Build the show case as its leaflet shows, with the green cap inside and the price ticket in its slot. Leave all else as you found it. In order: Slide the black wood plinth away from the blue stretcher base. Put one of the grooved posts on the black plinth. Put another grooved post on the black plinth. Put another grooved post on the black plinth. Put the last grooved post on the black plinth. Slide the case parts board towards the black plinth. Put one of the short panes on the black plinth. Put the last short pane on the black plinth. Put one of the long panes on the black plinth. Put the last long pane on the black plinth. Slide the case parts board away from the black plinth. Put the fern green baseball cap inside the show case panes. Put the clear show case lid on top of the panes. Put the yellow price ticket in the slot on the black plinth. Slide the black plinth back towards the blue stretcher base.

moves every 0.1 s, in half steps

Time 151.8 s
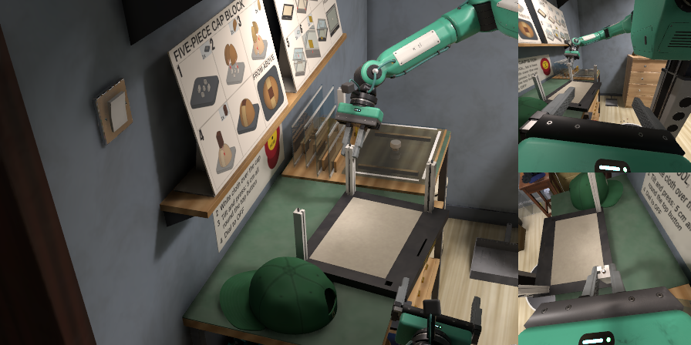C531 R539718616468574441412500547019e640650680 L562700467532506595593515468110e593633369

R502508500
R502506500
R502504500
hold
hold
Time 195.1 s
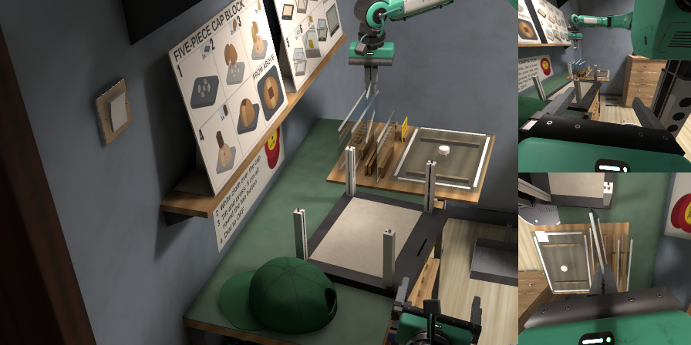C531 R558688651499600500402499519002e647625681 L562700467532506595593515468110e593633369

R502434449500438498500
R504446443500436500500
R507460438500436500500
R510466434500436500500
R513476431500436500500e473484491
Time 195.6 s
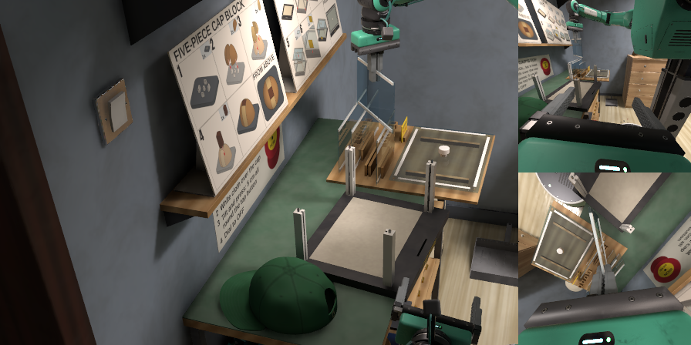C531 R559675635499600501408500461002e641620679 L562700467532506595593514468110e593632369

R514484427500434500500e471486491
R513498421500436500500e464490489
R514512417500438500500e458496488
R514524419500448500500e454500487
R512534425499460498500e452502486
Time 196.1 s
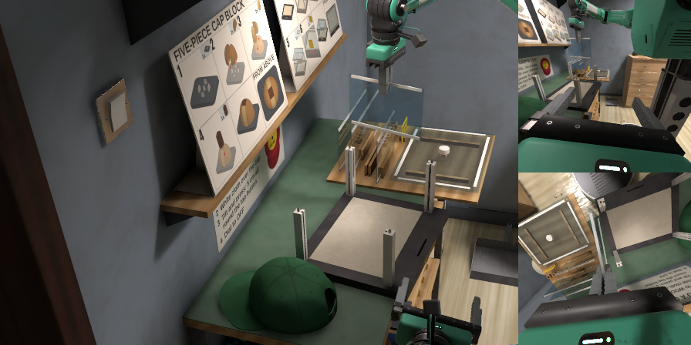C531 R562676614499600501444500417002e632617676 L562700466532506595593514468110e592632369

R509532447498478500500
R508528467500492500500
R506518485
R503510495
hold
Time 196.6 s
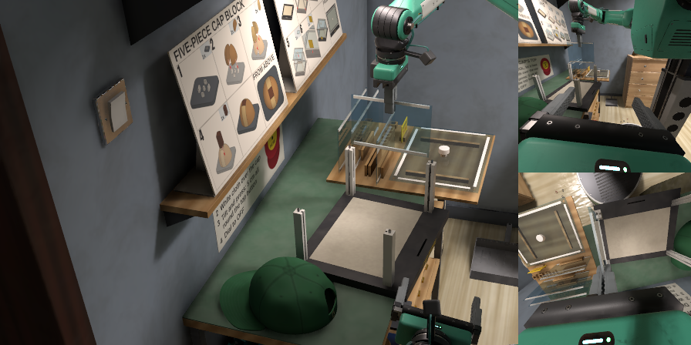C531 R563683605500600501453500412002e625619674 L562700466532506595593515468110e592632369

R504500501
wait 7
R503500503
hold
hold
hold
R502500500
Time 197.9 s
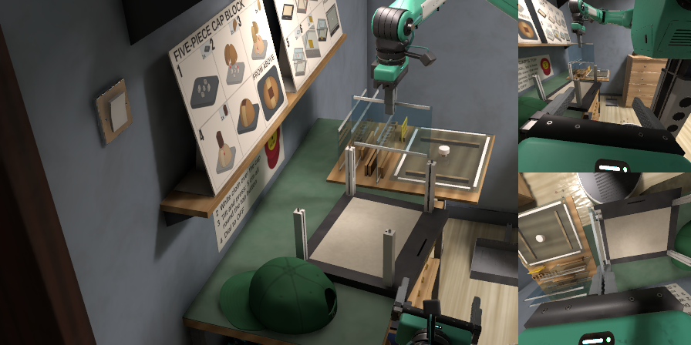C531 R563683606500600501453500412002e626619674 L562700467532506595593515468110e592632369

R501504502
R503508503
R503508503
R503508503
R502510500
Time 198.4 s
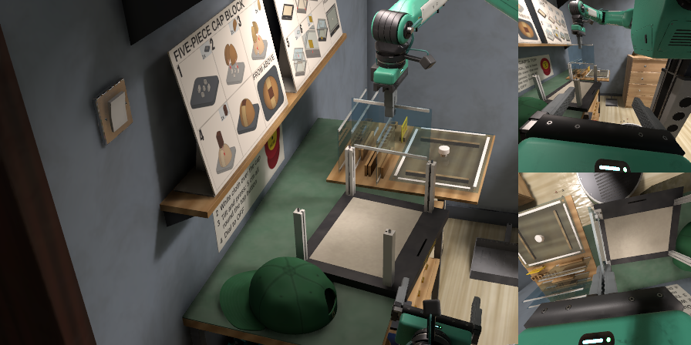C531 R563685606500600501453500412002e626620674 L562700467532506595593515468110e592632369

R502510500
R502510500
R504508501
R504508501
hold
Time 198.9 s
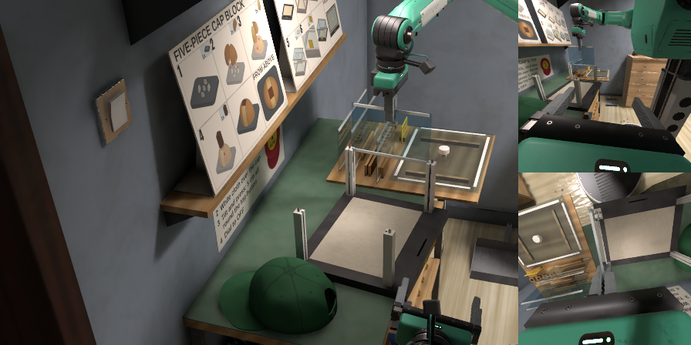C531 R563688606500600500453500412002e625621675 L562700466532506595593515468110e592632369

R502502500
hold
hold
hold
R504516501
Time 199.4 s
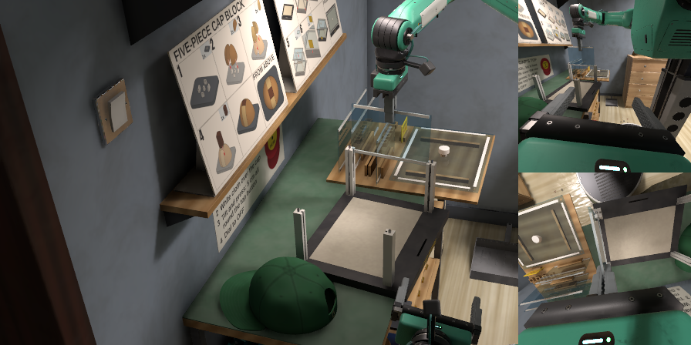C531 R563689606500600500453500412002e625622675 L562700466532506595593515468110e592632369

R502536500
R501554502e492516500
R501562502
R504566501
R504568501
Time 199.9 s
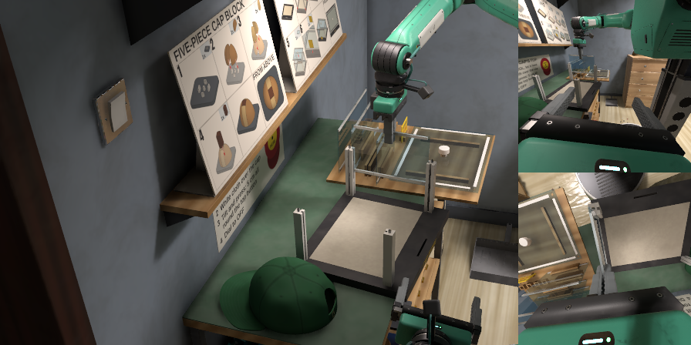C531 R563703606500600500453500412002e623627674 L562700466532506595593514468110e592632369

R502568500
R502564500
R504556501
R504544501
R504526501
